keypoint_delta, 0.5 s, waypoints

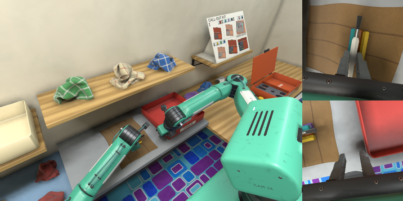R 61 700 598, -19 94 29, 85 1 53, 30. L -109 719 571, -9 85 53, 50 49 -71, 15. Base. Camera 1605, 0 61 79, 100 1 0

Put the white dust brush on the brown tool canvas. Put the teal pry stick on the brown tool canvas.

R499500500 L500502499495497505503505493 B500500500
